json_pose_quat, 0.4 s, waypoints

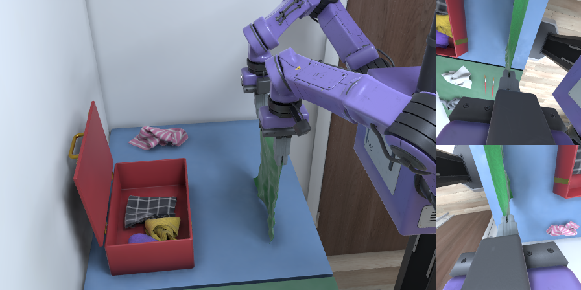R 379 -199 255, -4 0 -100, 100 2 -4, 2. L 370 29 272, -1 0 -100, -100 -3 1, 2. Base. Camera 560 856 890, -5 -82 -57, -100 7 -2
{"right": {"position": [0.379, -0.199, 0.255], "rotation": [0.014, -0.699, -0.715, 0.015], "gripper": 0.002}, "left": {"position": [0.370, 0.029, 0.272], "rotation": [0.003, 0.717, -0.697, -0.001], "gripper": 0.002}, "base": [0.000, 0.000, 0.000]}

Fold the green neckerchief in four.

{"right": {"position": [0.371, -0.199, 0.267], "rotation": [0.016, -0.699, -0.714, 0.018]}, "left": {"position": [0.362, 0.030, 0.284], "rotation": [0.003, 0.717, -0.697, -0.003]}}
